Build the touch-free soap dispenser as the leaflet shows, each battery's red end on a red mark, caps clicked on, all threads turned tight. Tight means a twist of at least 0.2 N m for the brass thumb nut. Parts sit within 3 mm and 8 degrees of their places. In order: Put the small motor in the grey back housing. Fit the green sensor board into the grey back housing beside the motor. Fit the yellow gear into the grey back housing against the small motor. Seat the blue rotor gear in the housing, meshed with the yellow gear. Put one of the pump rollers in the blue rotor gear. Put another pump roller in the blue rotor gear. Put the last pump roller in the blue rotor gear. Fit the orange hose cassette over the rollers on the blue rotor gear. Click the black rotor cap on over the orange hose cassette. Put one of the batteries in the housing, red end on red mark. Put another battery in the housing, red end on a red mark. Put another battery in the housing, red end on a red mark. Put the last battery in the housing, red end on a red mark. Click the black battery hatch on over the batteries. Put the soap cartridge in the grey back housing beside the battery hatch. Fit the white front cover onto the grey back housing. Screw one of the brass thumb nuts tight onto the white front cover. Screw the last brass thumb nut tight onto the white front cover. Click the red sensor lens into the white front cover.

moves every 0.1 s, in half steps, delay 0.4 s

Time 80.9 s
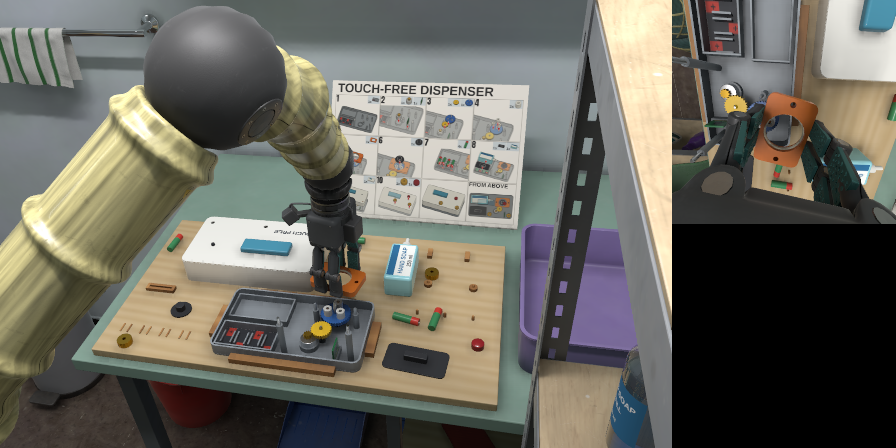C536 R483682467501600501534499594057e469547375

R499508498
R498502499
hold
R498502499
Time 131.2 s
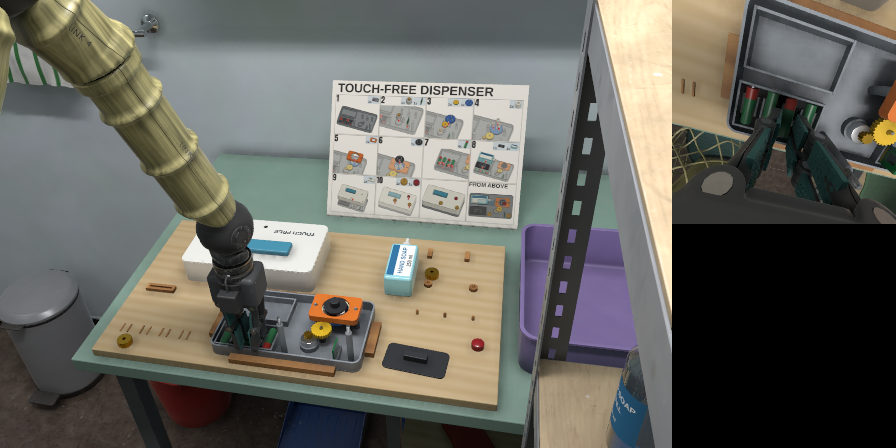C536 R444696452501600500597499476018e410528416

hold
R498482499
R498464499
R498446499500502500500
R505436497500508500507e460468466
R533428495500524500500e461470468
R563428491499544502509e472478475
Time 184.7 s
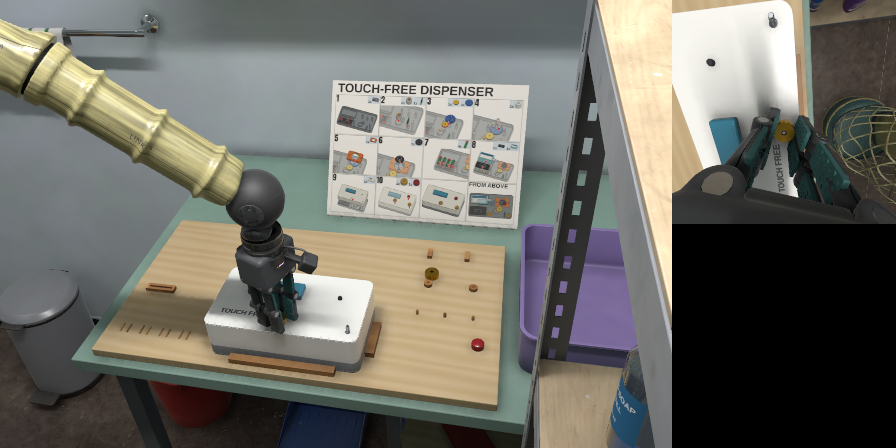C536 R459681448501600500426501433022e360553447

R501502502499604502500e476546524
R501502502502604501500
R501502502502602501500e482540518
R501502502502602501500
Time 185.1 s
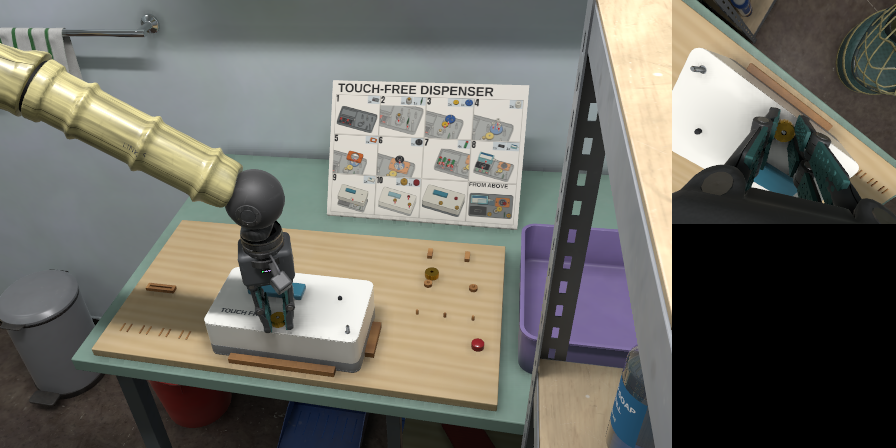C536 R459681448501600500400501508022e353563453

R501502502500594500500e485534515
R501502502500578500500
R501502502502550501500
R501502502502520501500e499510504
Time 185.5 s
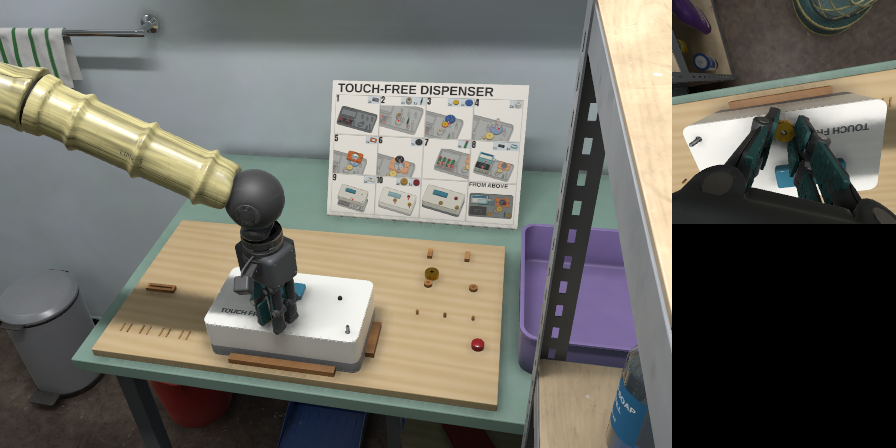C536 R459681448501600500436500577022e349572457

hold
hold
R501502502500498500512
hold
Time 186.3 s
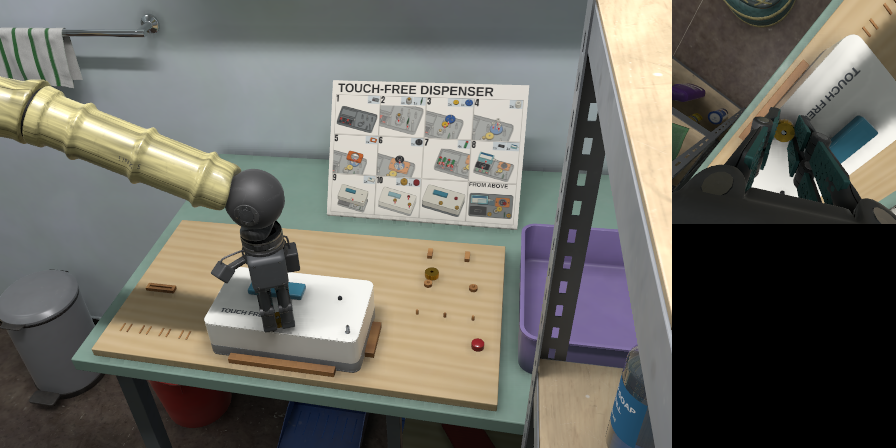C536 R459681448501600500481500598026e347577459

R500500500500454500500
R500500500500436500500e528438475
R498498499500430500500
R499496498501428498500
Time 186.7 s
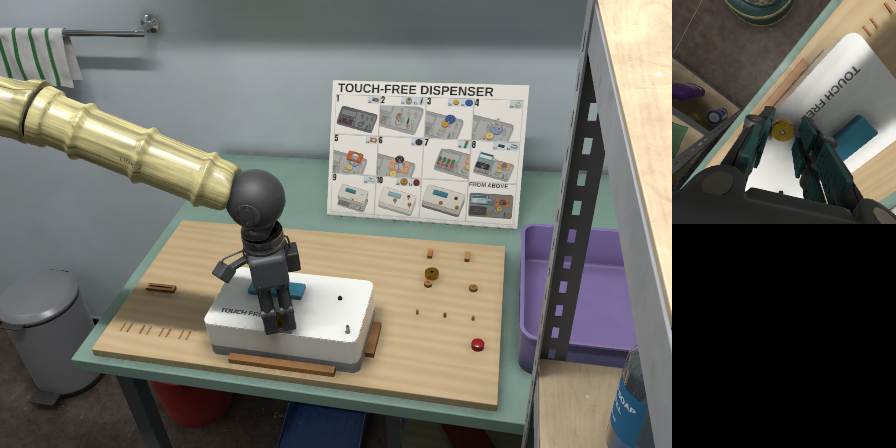C536 R459681448501600500479500598034e348576458

R498498499499418498500
R499498502498404499500e522460481
R500498500498396499500
R501500498500396500500e531452473
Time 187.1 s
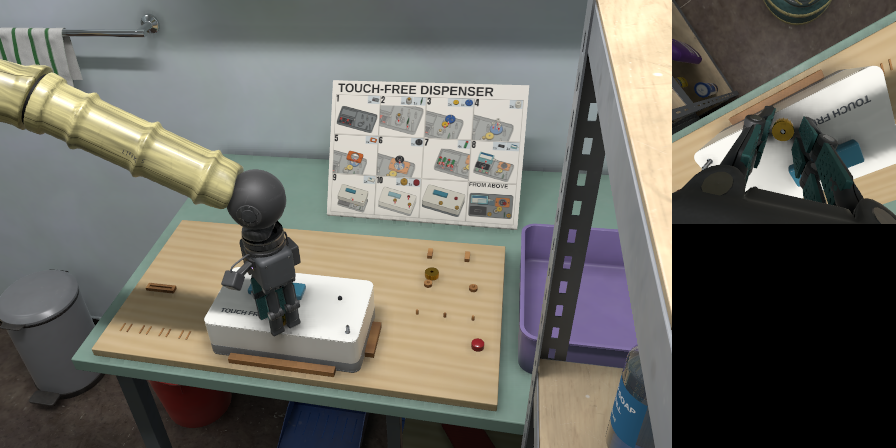C536 R459681448501600500435500576034e353565453

R498500499500394500500
R498498499500392500500
R498498499501390498500e542446462
R499498498499390498500
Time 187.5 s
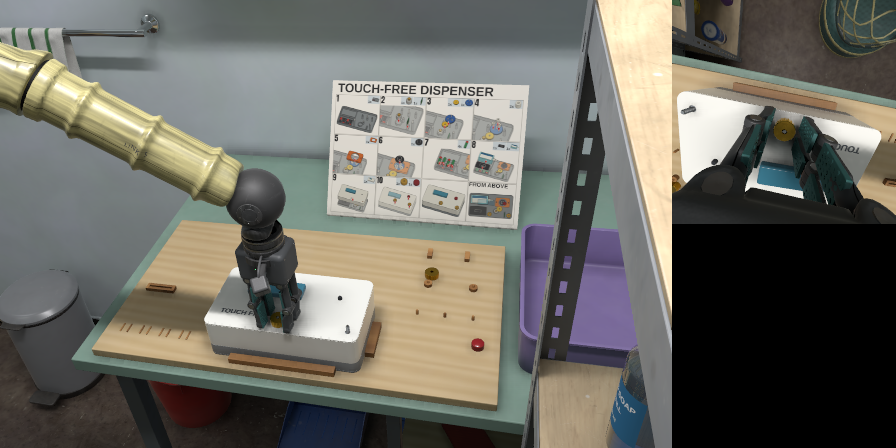C536 R459681448501600500401501513034e359555448

R500498500498390499500
R500498500498388499500
R501498498500390500500e561450447
R498498499500390500500
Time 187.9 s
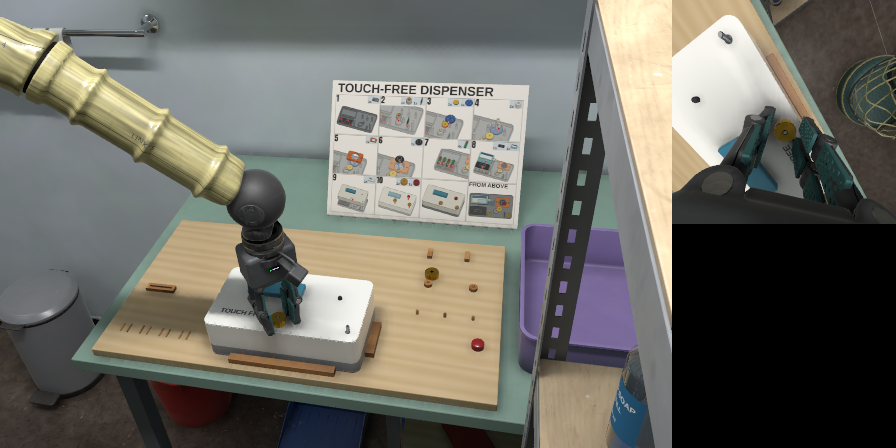C536 R459682448501600500424501435034e368543440

R498498501500390500500
R500498500498390499500
R501498498498394499500e555474453
R498498499500402500500e547480459
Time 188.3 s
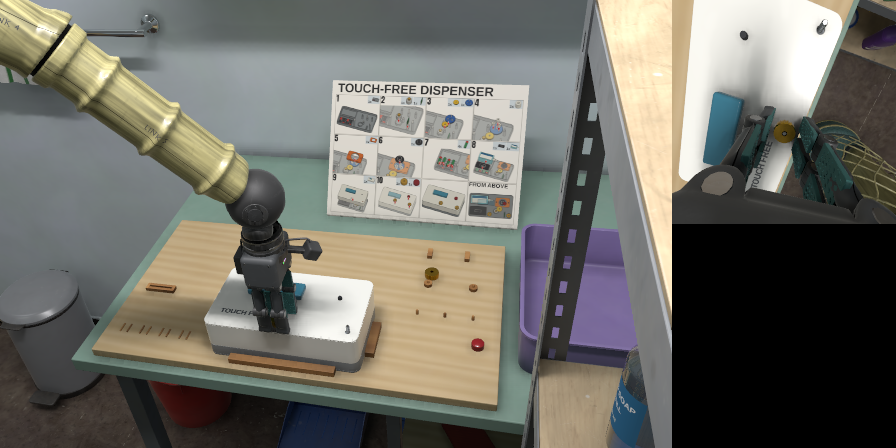C536 R459681448501600500500500400034e383531428

R498498499500408500500
R498500499500404500500
R498500499500396500500
R501498498500392500500
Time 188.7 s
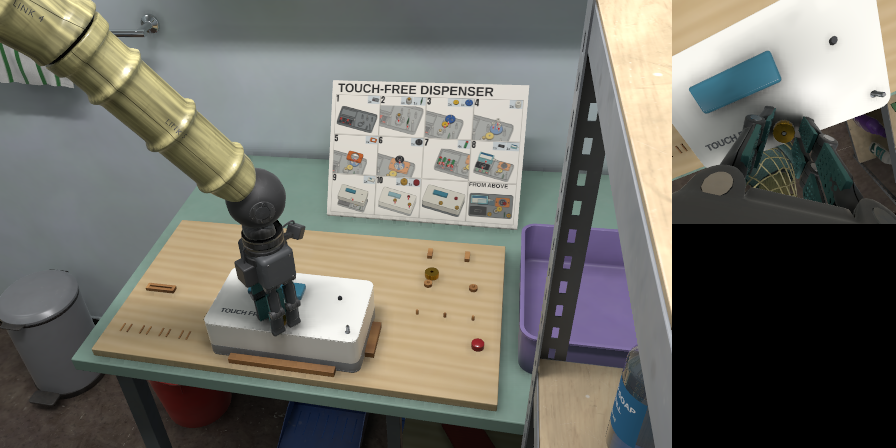C536 R459681448501600500574499433034e396525417

R500498500500390500500e561492449
R498500499501390498500
R498500499501390498500
R500498500500390500500
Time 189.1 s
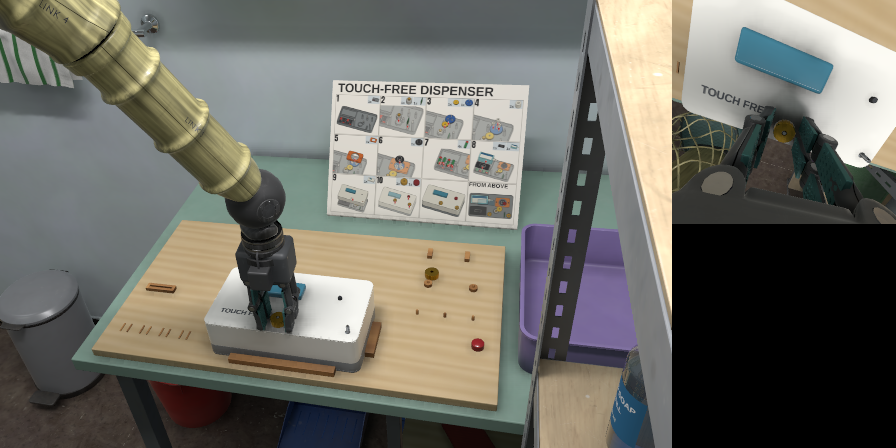C536 R459681448501600500600499504034e411521405

R501498498498392499500
R500500500498392499500
R498498499500392500500e564514450
R498498499500408500500
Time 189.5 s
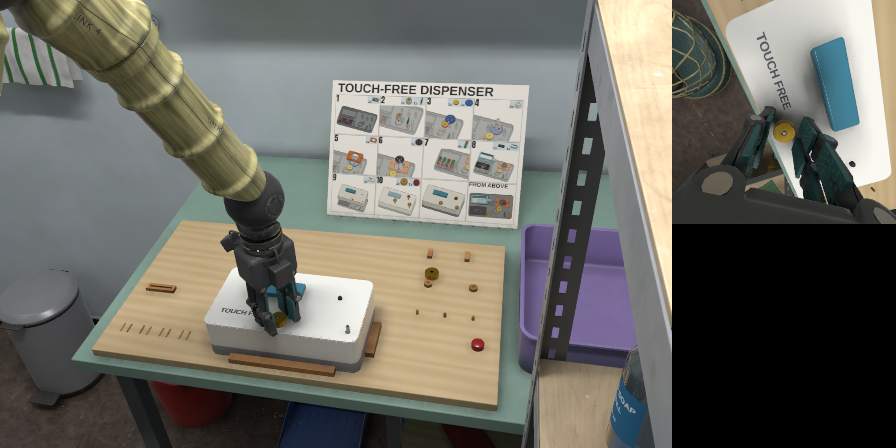C536 R459681448501600501563499578034e425521393

R498500499500428500476
R500500500500458500500
R500500500
hold
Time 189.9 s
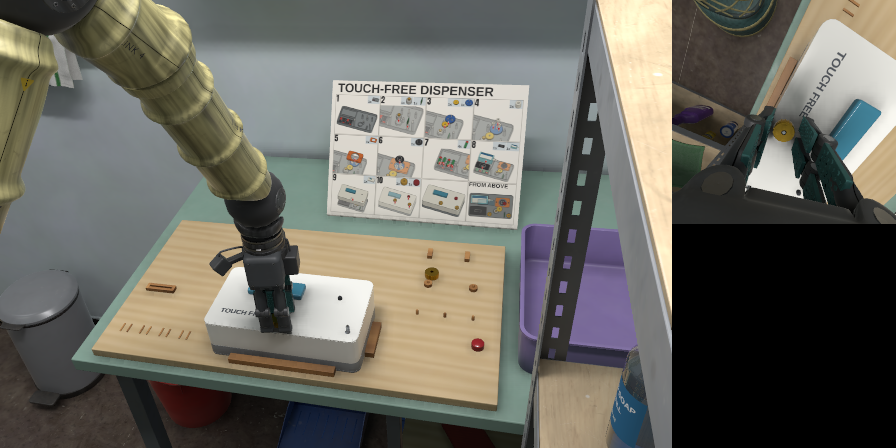C536 R459681448501600500485500599034e438524383

R498498499500504500500
R498498499500526500500
R498498499500554500500
R498500499500582500500
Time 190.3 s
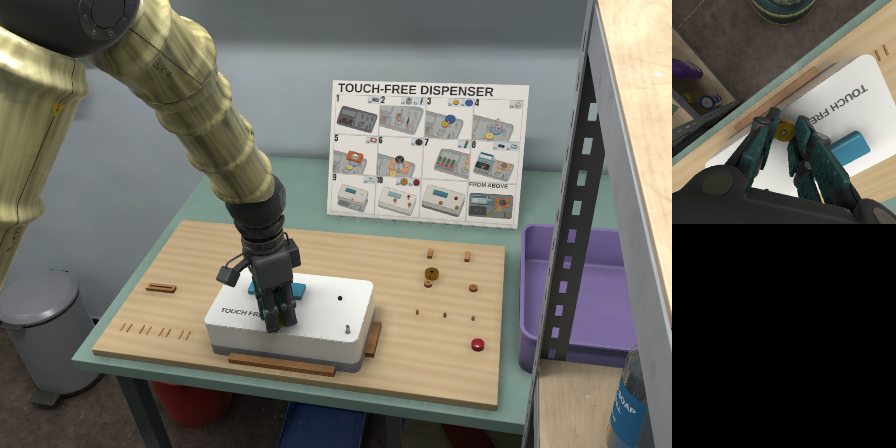C536 R459681448501600500460500592022e442525380

R498500499500602500500
R498500499498610499500
R498500499498610499500
R498500499498610499500e424494561
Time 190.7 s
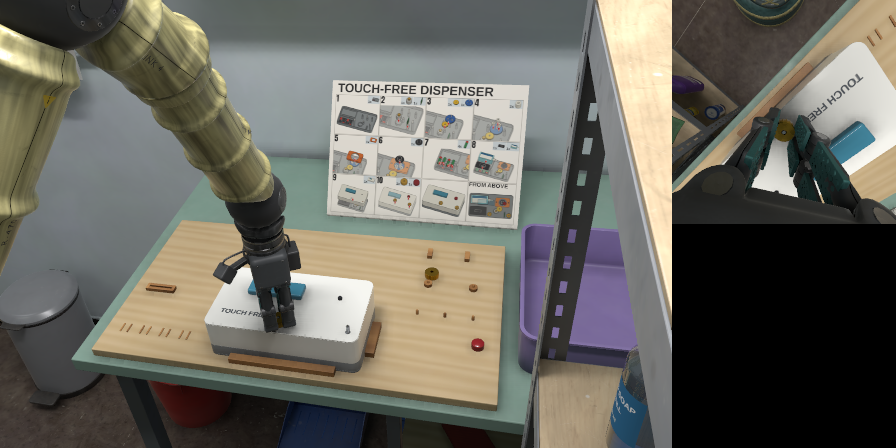C536 R459681448500600501488499599022e436523385

R498500499498610499500
R498500501498610499500
R498500501498610499500
R500500500500610500500
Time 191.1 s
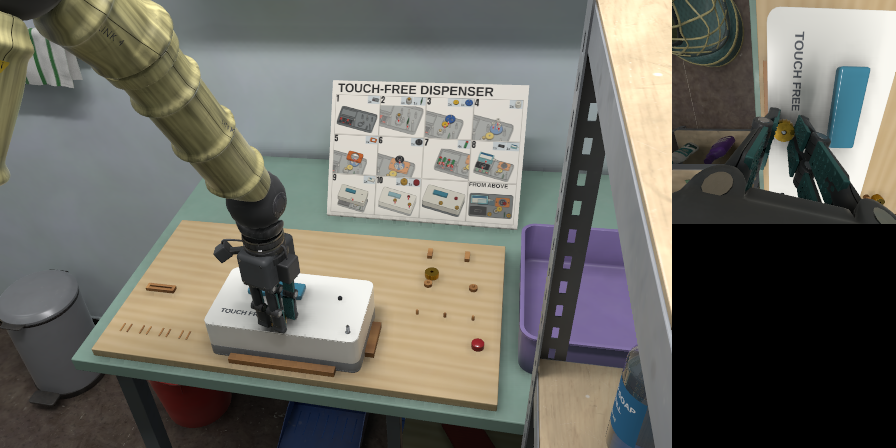C536 R459681448500600501566499575022e421521396

R499500502500610500500e427516560
R499500502498610499500
R499500502498610499500
R499500502500610500500
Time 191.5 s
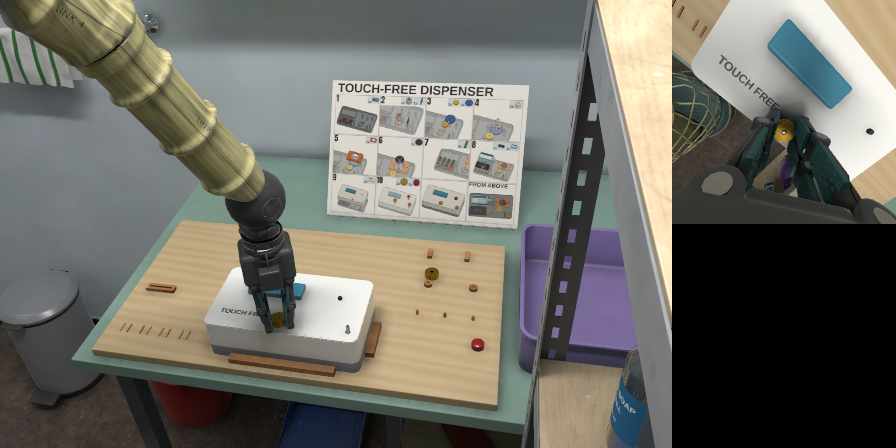C536 R459681448501600501600499499022e407522408

R499500502500608500500e424536563
R499500502500608500500
R499500502500610500500
R499500502500610500500e426554562
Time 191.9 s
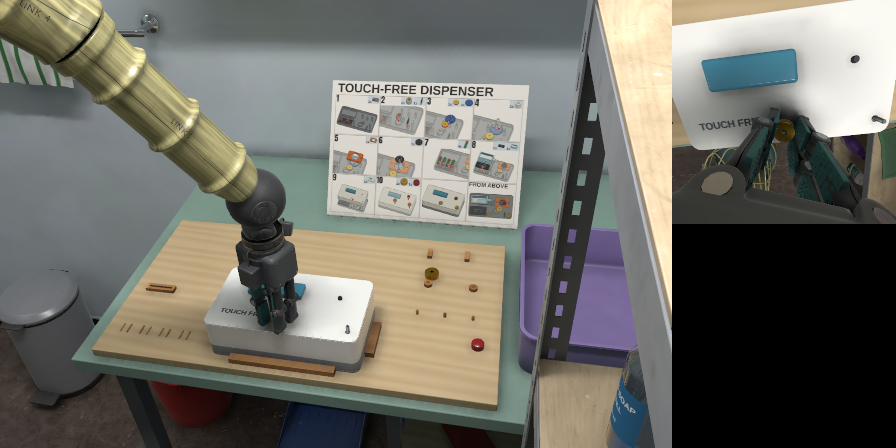C536 R459681448500600500565500424022e391527421

R499500502500610500500
R499500502498610499500
R501500502498610499500e442560550
R501500502500610500500
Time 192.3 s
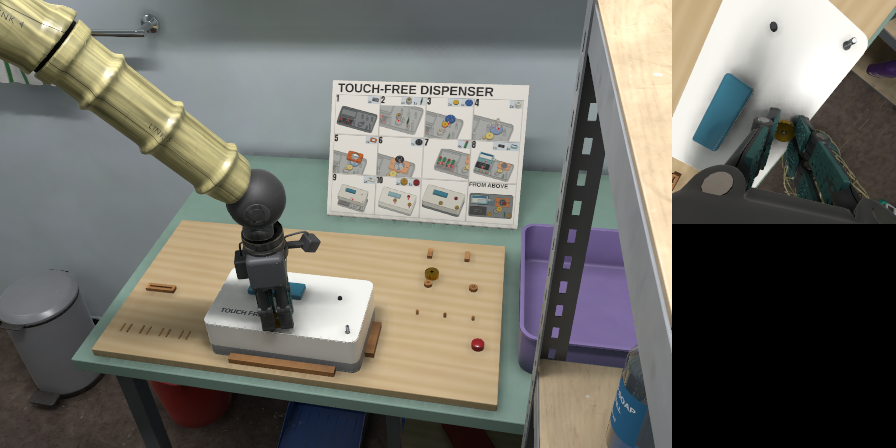C536 R459681448500600501486501401022e375537434

R501500502500610500500e455556539
R501500502502608501500
R501500502500606500500e466552532
R501500502500606500500
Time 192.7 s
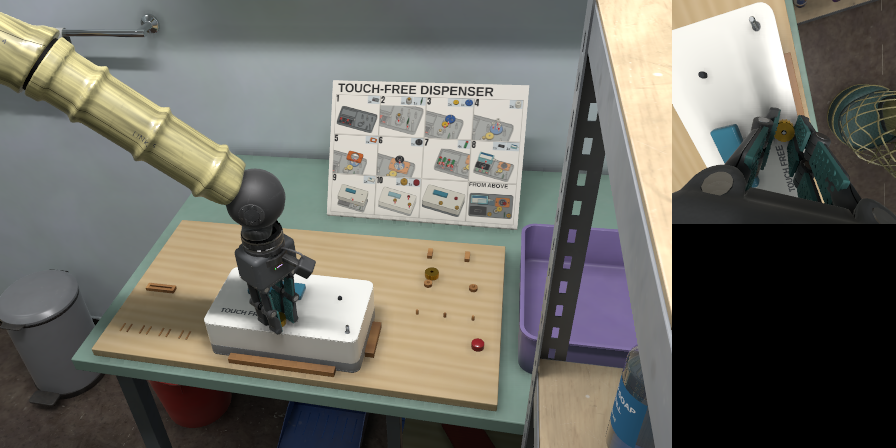C536 R459681448501600500416501446022e363549444

R501500502502606501500e472548525
R501500502502604501500
R501500502500604500500e477544521
R501500502500594500500
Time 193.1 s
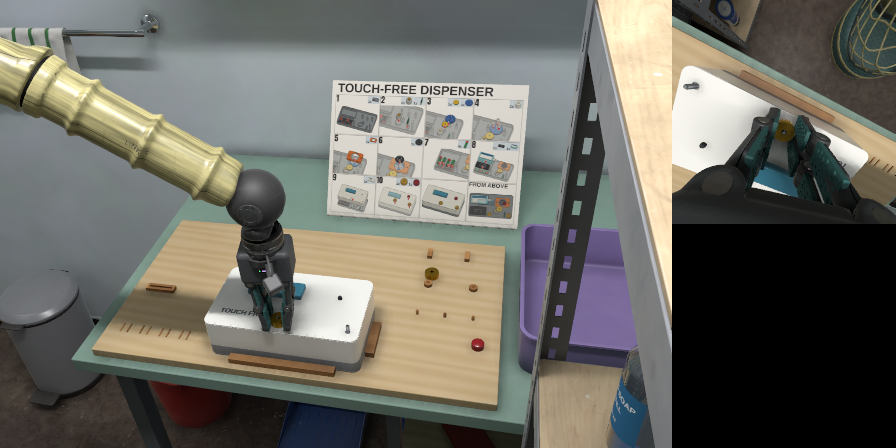C536 R459681448501600500403501526022e355561451

R501500502500578500500
R501500502500552500500e491520508
R501500502500522500500
hold
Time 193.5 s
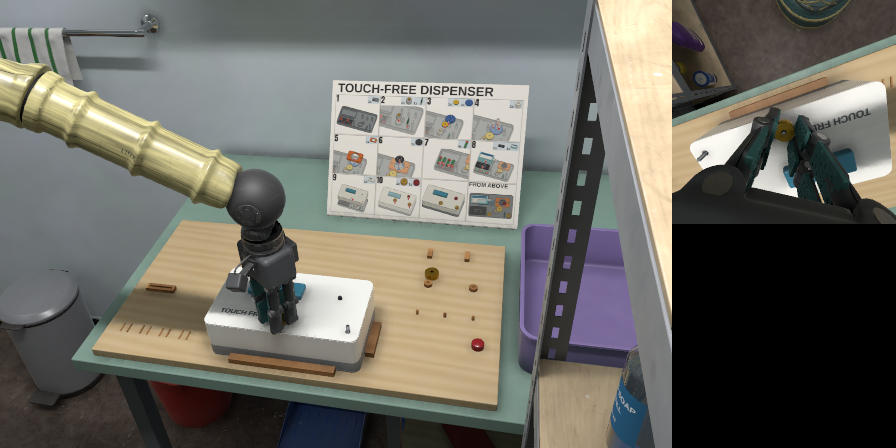C536 R459681448501600500451500587022e350570456

hold
R501500502500498500512
hold
hold
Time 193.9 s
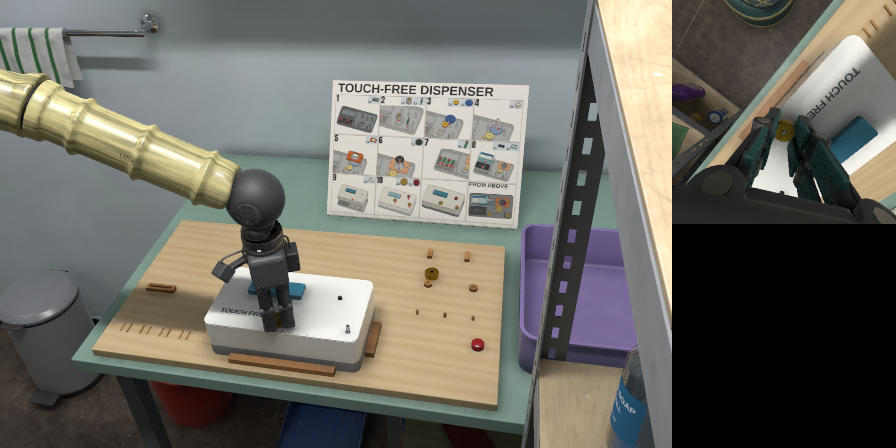C536 R459681448501600500482500598022e349573457

hold
R499500498500492500500
R499500498501468498500
R501500498501442498500e509478492
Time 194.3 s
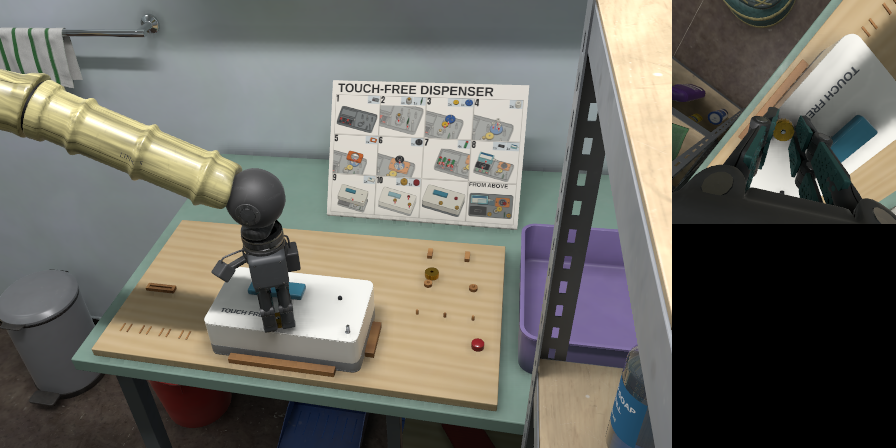C536 R459681448501600500481500598034e349573457

R499498498500418500500
R498498499500400500500e520462483
R500498500498394499500
R500498500499394498500e523458478
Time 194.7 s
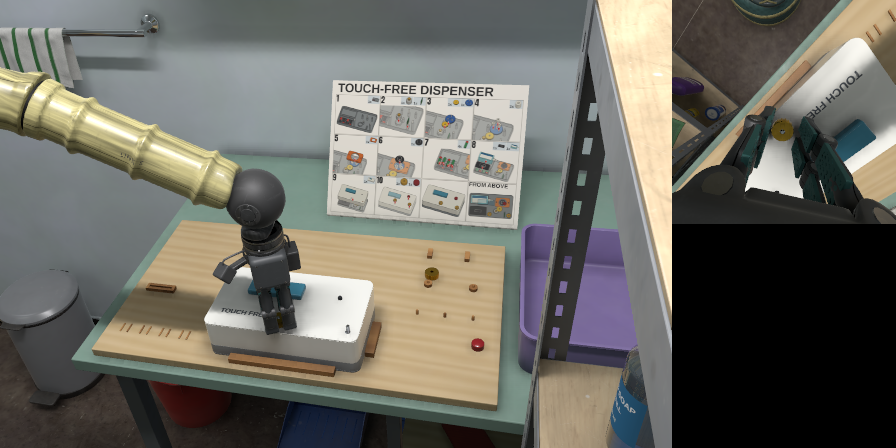C536 R459681448502600500465500594034e350570456

R498498499500396500500
R498500499500396500500e530454475
R500498500499392498500
R500498500499390498500e537450467
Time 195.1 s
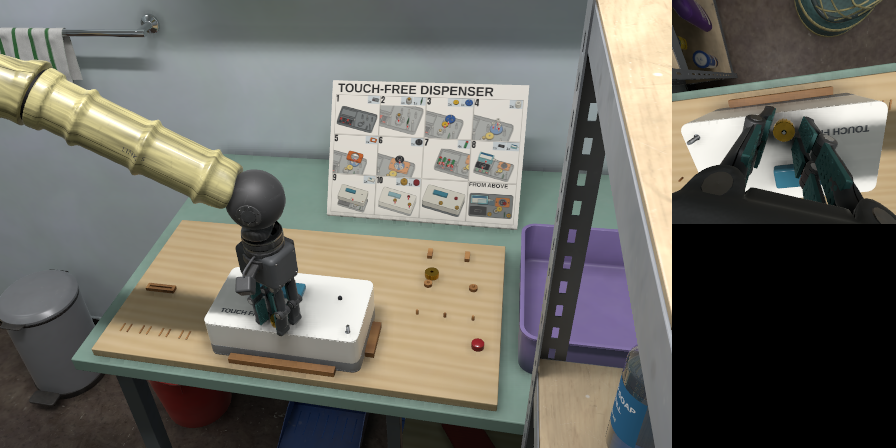C536 R459681448501600500410501544034e355561452

R498498499500390500500
R499498498500390500500e547446459
R501498498498390499500
R500498500498390499500
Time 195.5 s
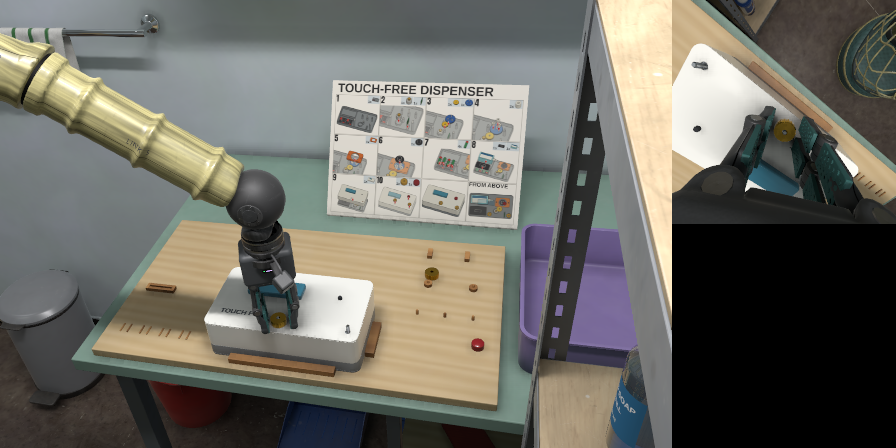C536 R459681448502600500407501464034e362550445

R498498501500390500500
R498500499500390500500e564452445
R501498498500390500500
R498498499499390498500
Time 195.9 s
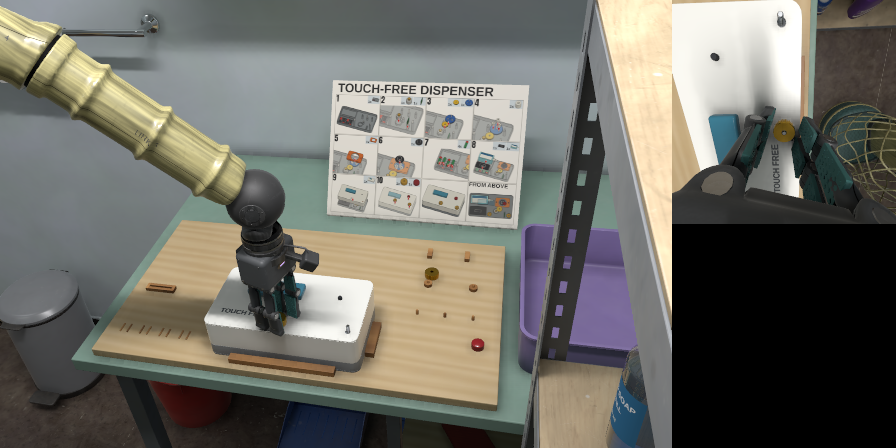C536 R459681448501600500466500406034e374538435

R498498499501390498500
R498498499500390500500e568472445
R500498500498390499500
R500500500498390499500
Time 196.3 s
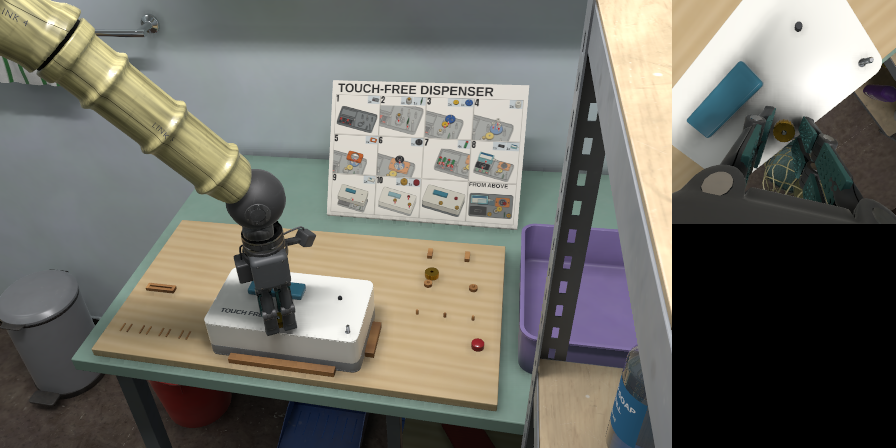C536 R459681448501600500549500413034e389528422

R498500499500390500500
R501498498500390500500
R501498498500390500500
R498498501500390500500e557498452
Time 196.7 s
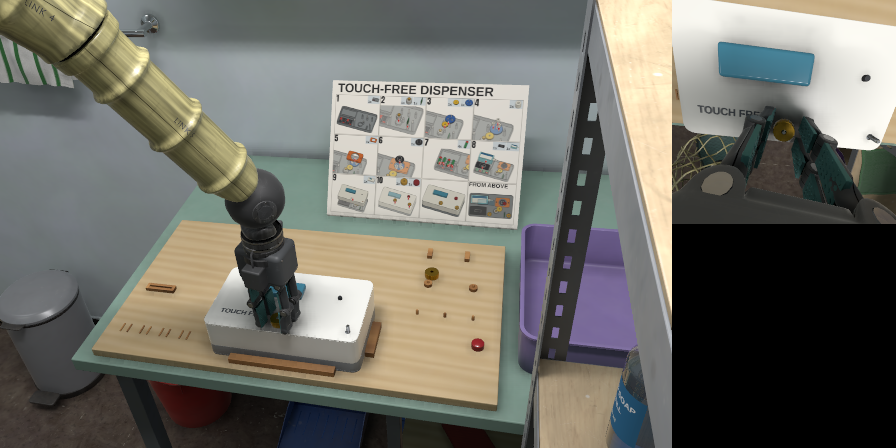C536 R459681448501600500598499480034e405522410

R498500499498390499500
R498500499499390498500
R500498500500390500500
R501498498500392500500
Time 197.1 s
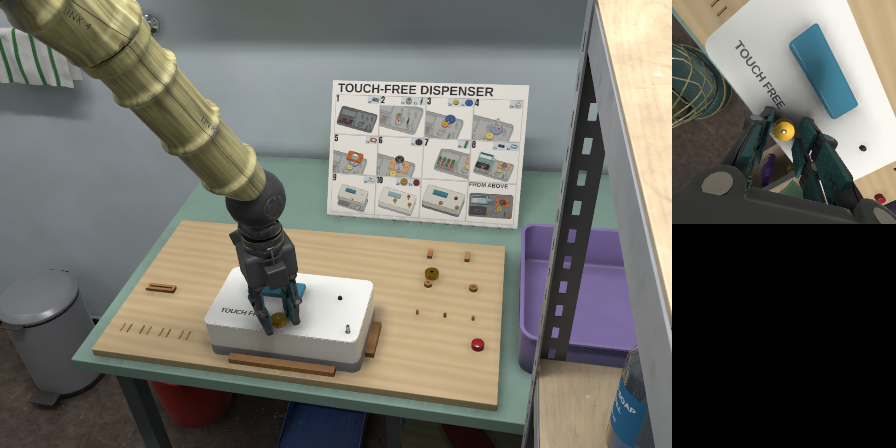C536 R459681448501600500579499561034e419521398

R500500500500406500500
R498500499500426500476
R498498499500456500500
hold
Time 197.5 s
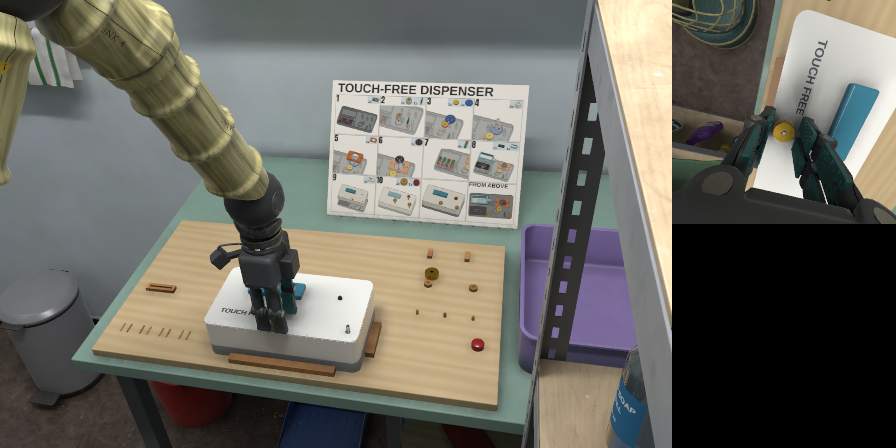C536 R459681448501600500506500600034e434522386

R500498500500498500500
R500498500500502500500
R500498500500524500500
R498498499500552500500e458486532
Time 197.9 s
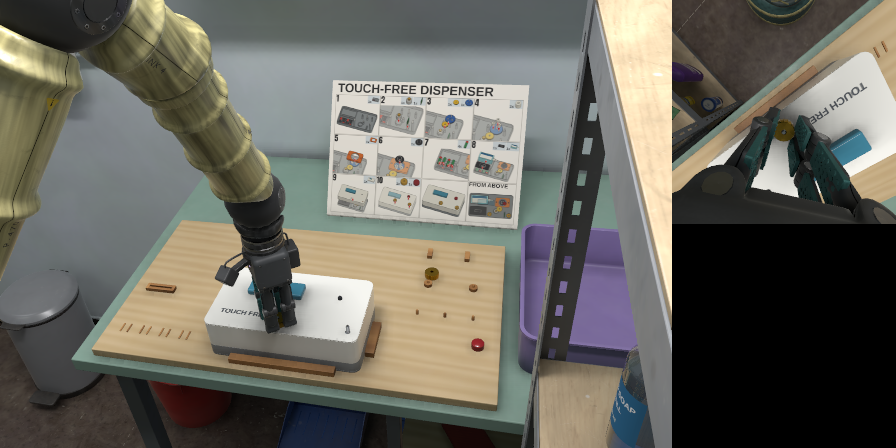C536 R459681448501600500460500592022e441525380

R498498499500580500500
R498498499498602499500
R498500499499612498500
R498500499499612498500
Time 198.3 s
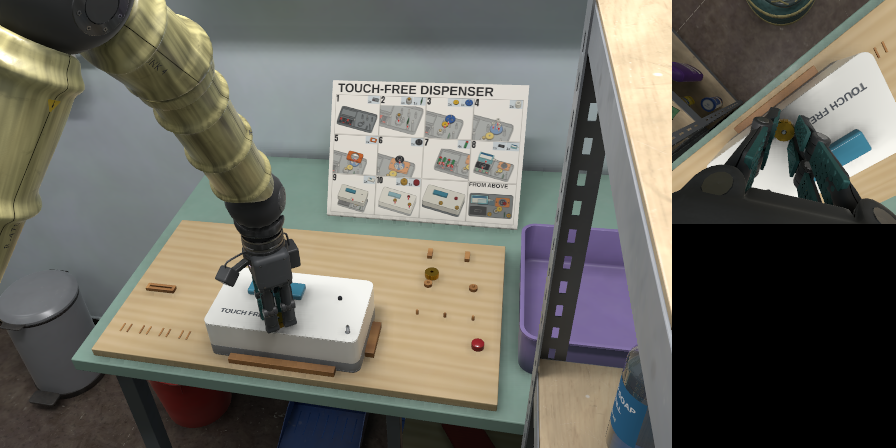C536 R459681448500600500471500596022e438524383

R500500500500612500500
R500500500500612500500e429500559
R500500500498610499500
R498500499498610499500
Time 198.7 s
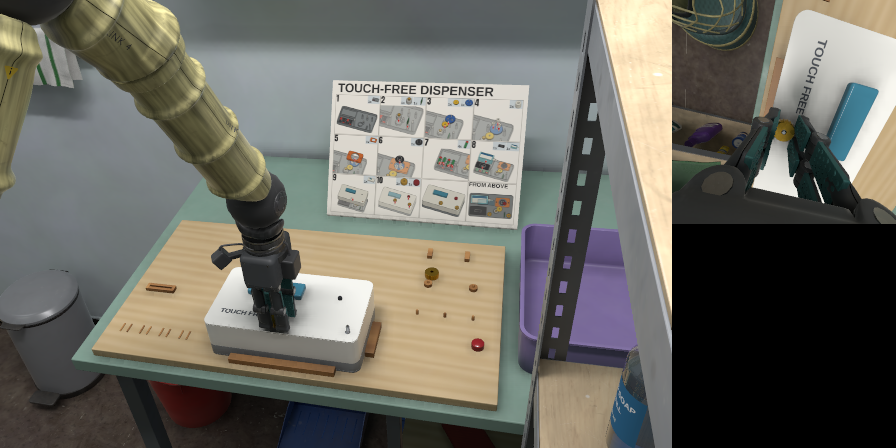C536 R459681448501600501547499588022e424521394

R500500500500612500500
R500500500500612500500e424518561
R500500500498610499500
R499500502498610499500
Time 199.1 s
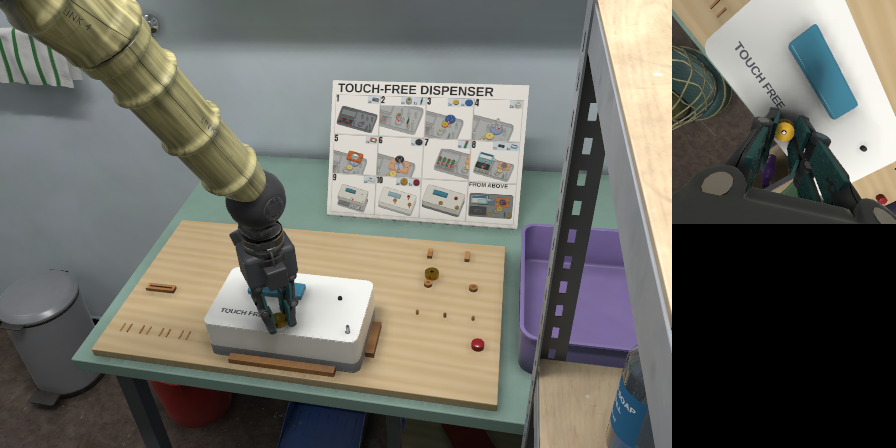C536 R459681448501600500598499522022e409521406

R499500502500610500500
R499500502501610498500e421540565
R499500502500612500500
R499500502500612500500e423552565
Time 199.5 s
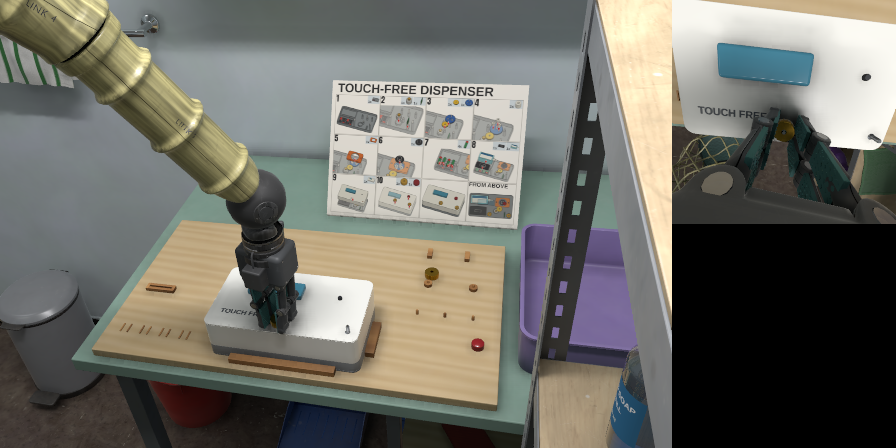C536 R459681448500600500580500440022e393526419

R499500502500610500500
R499500502500610500500
R501500502500610500500e439560553
R501500502500610500500
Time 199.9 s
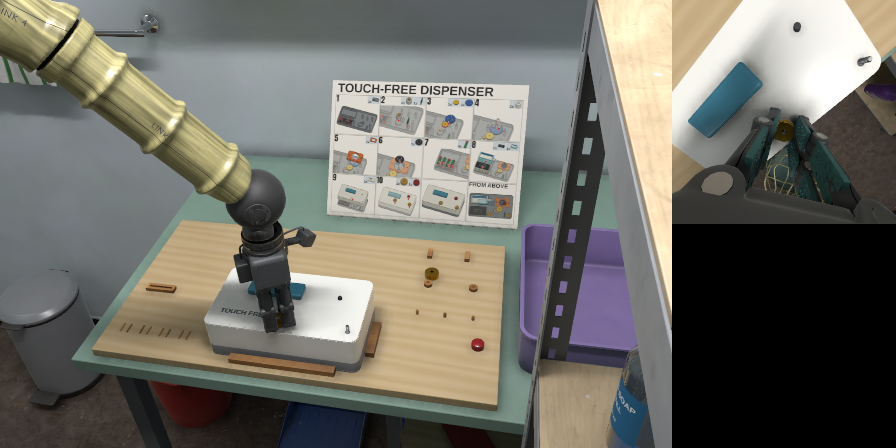C536 R459681448500600501506501400022e377535432

R501500502500610500500
R501500502500608500500e458556538
R501500502500606500500
R499500502500606500500e466552530
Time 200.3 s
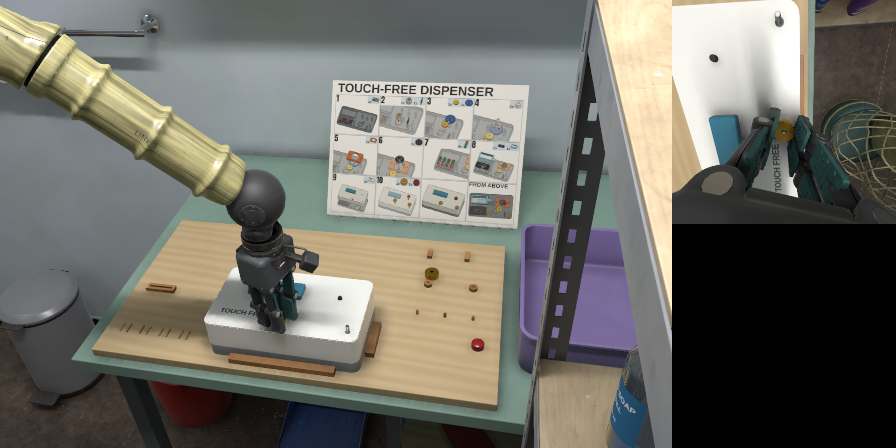C536 R459681448501600501429501430022e364547443

R499500502502606501500
R499500502502606501500e474548524
R499500502500598500500e488524511
R499500502500582500500e517476486
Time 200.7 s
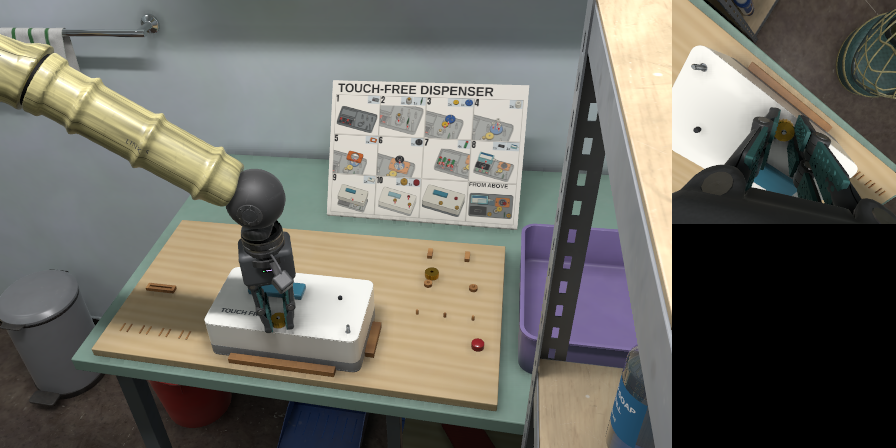C536 R459681448501600500400501505022e356559451

R499500502502556501500e525460478
R499500502501526502500
R499500502
R499500502500502500500
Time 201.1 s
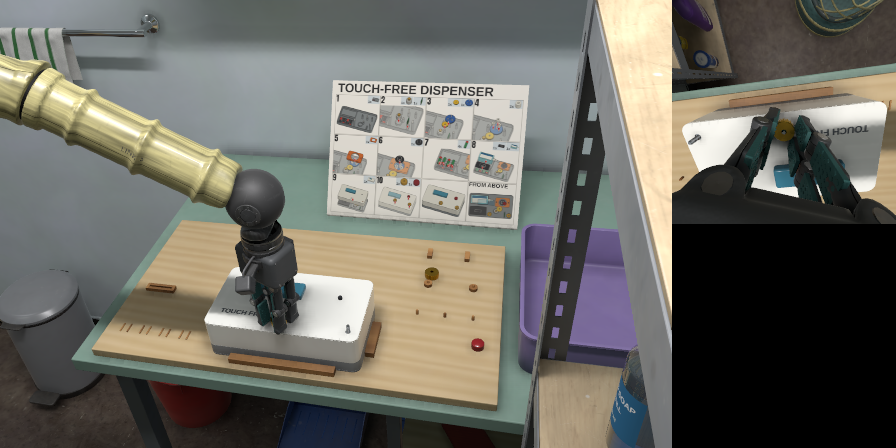C536 R459681448502600499431502572024e354562452

hold
R499500502502500501510
hold
hold
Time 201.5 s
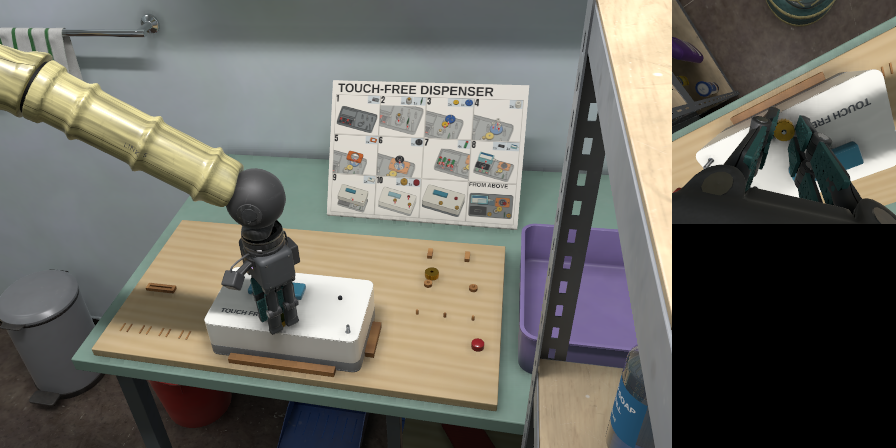C536 R459681448501600500445501584024e356560451

hold
hold
hold
hold
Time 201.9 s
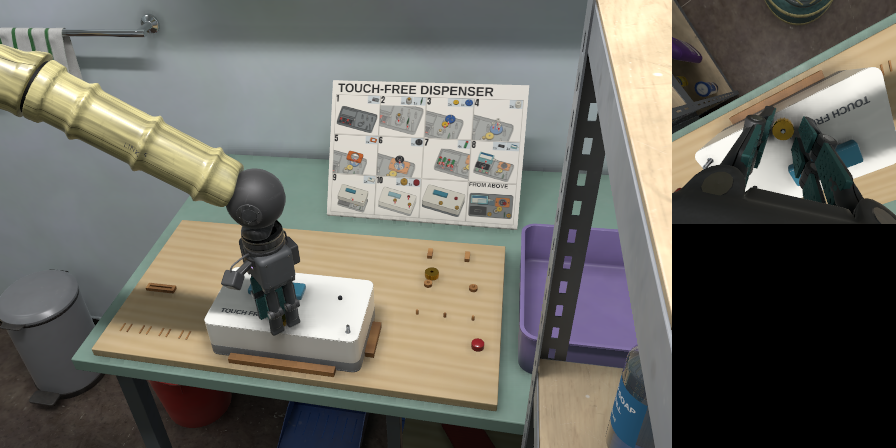C536 R459681448501600500446500584034e356560451

hold
R500480500
R507464504500498500500
R538468526500492500500
R572484546498484499503
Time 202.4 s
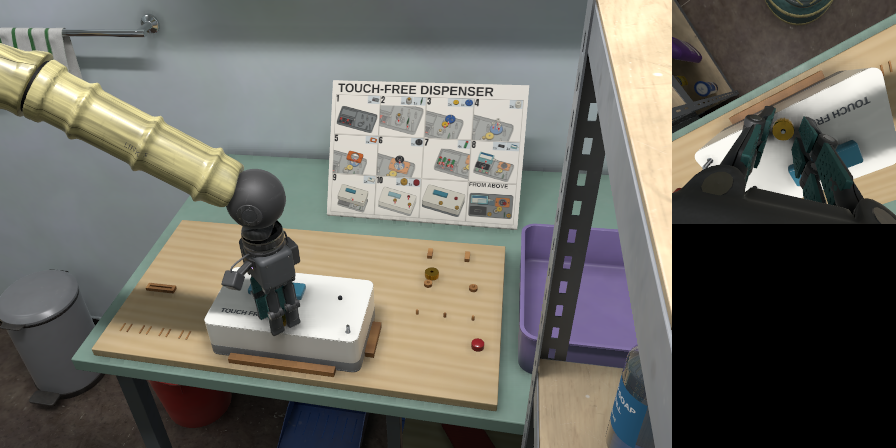C536 R459681448501600501446500584034e356559451

R595504561498478499500
R603514567500474500500e596526521
R603516567502470501500e602534521
R604518565502468501500
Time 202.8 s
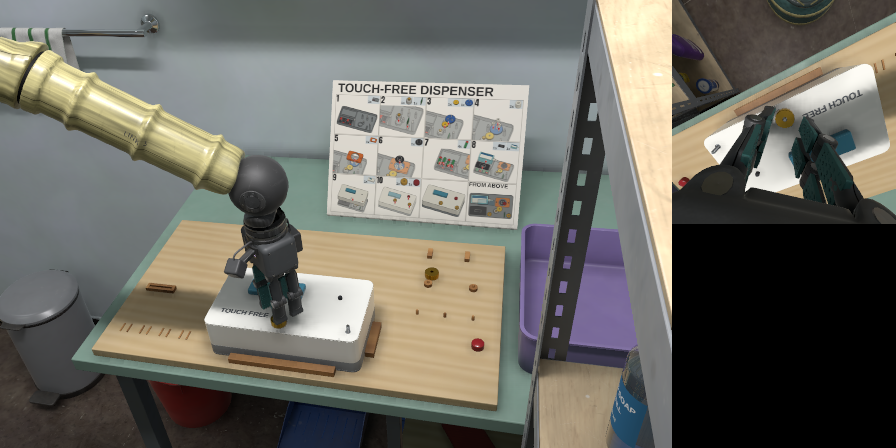C536 R464675452501600500442500581034e362558451

R606520566501466498500
R605522568501466498500
R605522570502468499500e600550506
R603520567502470499500e599556503
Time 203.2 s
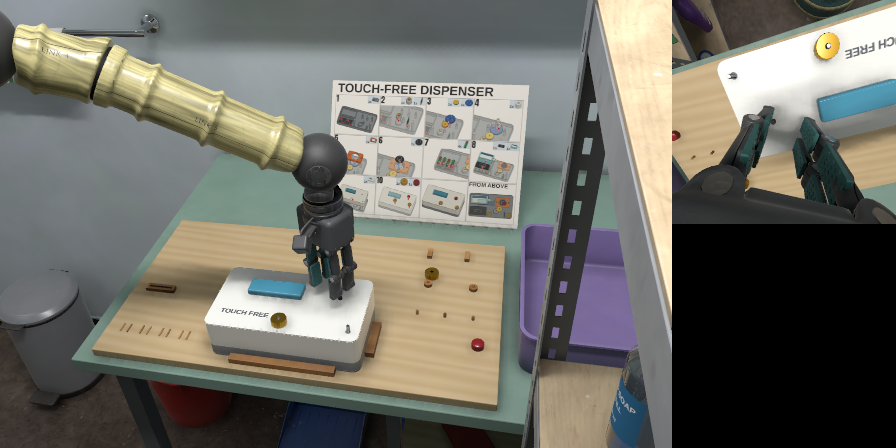C536 R487678467500600499426500567037e384565455

R595524561502474499500e594558500
R583530553502480499500
R560534538503486497500
R535534523503492497500
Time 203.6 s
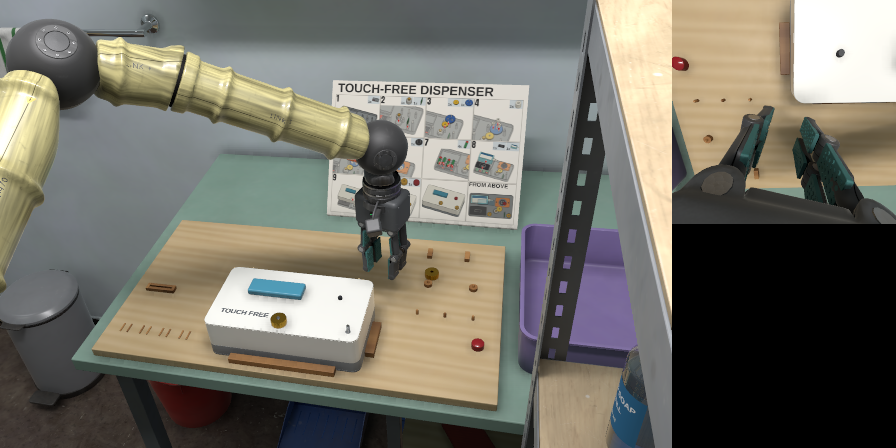C536 R511683482500600499412501547037e407576457

R512528510502496499500
R501520502
R498510499
R498504499
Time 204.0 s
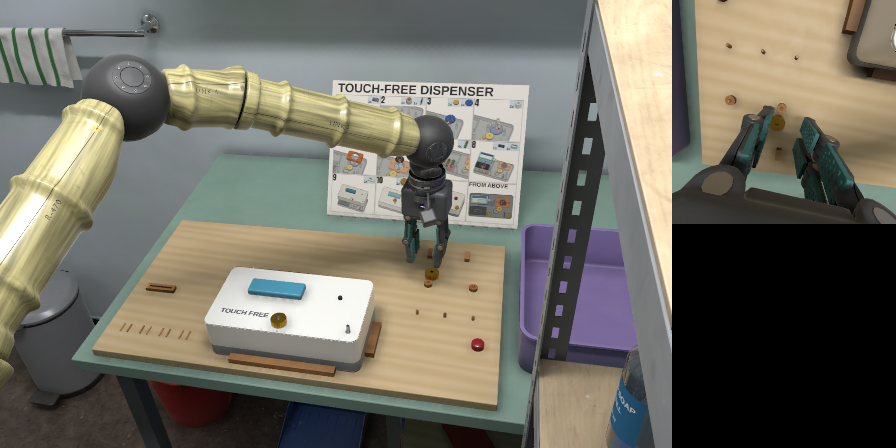C536 R527690492500600498406501534037e421588456

hold
hold
hold
R498510499
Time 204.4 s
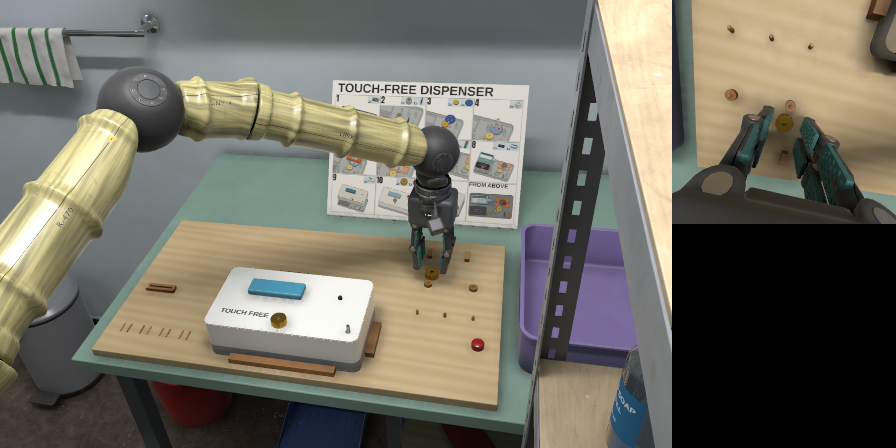C536 R528694493501600499406501533037e422589456

R500520500
R500524500
R500522500
R498518499
